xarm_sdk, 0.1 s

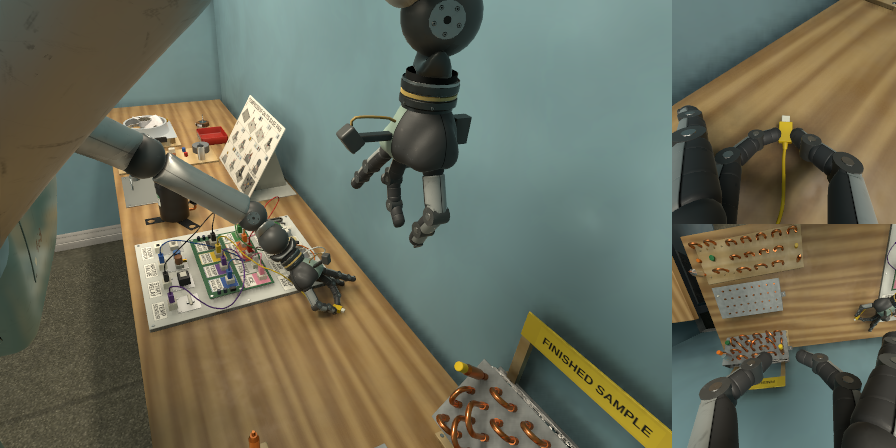R 539 -145 522, 0 0 -100, 0 100 0, 27, tips 0 -23 145, 23 103 129, 0 21 147, -23 103 129. L 631 261 16, 54 -50 -68, -71 -70 -5, 9, tips 0 16 143, 23 -94 136, 0 -11 144, -23 -97 134. Base. Camera 268 -537 807, 34 78 -53, 92 -38 5
right.set_servo_cartesian([538.7, -144.9, 522.5, -179.8, -0.2, 180.0])
right.set_gripper_position(179)
right.move_thumb(0.0, -22.8, 144.7)
right.move_index(23.0, 102.7, 129.0)
right.move_middle(0.0, 21.4, 146.6)
right.move_ring(-23.0, 102.7, 129.0)
left.set_servo_cartesian([631.1, 260.5, 16.1, -175.5, -47.2, -48.7])
left.set_gripper_position(58)
left.move_thumb(0.0, 15.8, 143.2)
left.move_index(23.0, -94.4, 136.1)
left.move_middle(0.0, -10.5, 143.6)
left.move_ring(-23.0, -97.5, 133.6)
base.move(0.0, 0.0, 0.0)

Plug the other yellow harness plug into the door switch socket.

right.set_servo_cartesian([538.8, -144.9, 522.6, -179.8, -0.2, 180.0])
right.set_gripper_position(180)
right.move_thumb(0.0, -22.9, 144.5)
right.move_index(23.0, 102.2, 129.1)
right.move_middle(0.0, 21.3, 146.7)
right.move_ring(-23.0, 102.2, 129.1)
left.set_servo_cartesian([630.9, 261.9, 14.6, -175.1, -46.9, -48.8])
left.set_gripper_position(0)
left.move_thumb(0.0, -24.0, 114.7)
left.move_index(23.0, -90.9, 138.6)
left.move_middle(0.0, 40.2, 95.9)
left.move_ring(-23.0, -91.8, 138.3)
base.move(0.1, 0.1, 0.0)
